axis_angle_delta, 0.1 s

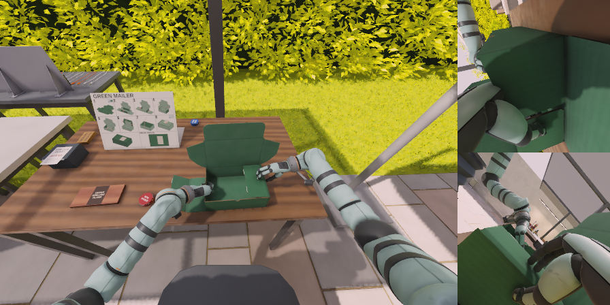R 473 -147 82, -4 55 -83, -7 83 55, 36, tips 12 15 105, 18 65 105, 3 63 104. L 471 94 40, 80 -2 -60, -3 100 -7, 0, tips 11 -33 104, 18 -42 105, 7 -43 106. Base. Head 0 42. Camera 112 -2 620, 69 0 -72, 0 -100 0

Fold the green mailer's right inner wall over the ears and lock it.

right position: 0.1 0.1 -1.1; rotation: -0.99 0.01 -0.14 3.5; gripper: 3.1; thumb: 0.0 0.5 -0.1; index: 0.0 -0.2 0.0; middle: 0.0 0.0 0.1
left position: 0.1 0.1 -1.1; rotation: 0.23 -0.96 -0.13 3.9; gripper: 0.0; thumb: 0.5 -2.7 -1.4; index: -0.3 1.8 -1.0; middle: -0.3 1.0 -0.6
base: 0.0 0.0 0.0
head: -0.1 0.0
